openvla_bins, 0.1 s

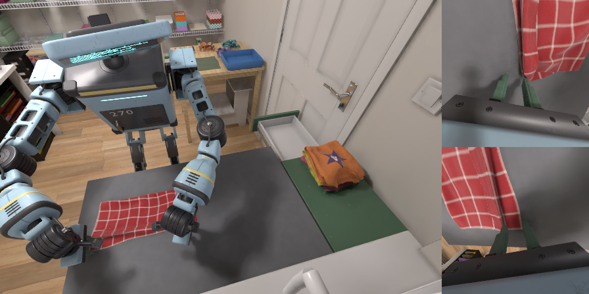R -458 348 716, -6 47 88, 24 86 -44, 31. L -115 305 761, 4 46 89, 16 -88 45, 30. Base. Camera 1553, 0 -69 -73

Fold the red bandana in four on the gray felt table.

129 126 124 123 129 127 78 128 126 125 124 128 129 78 128 128 128
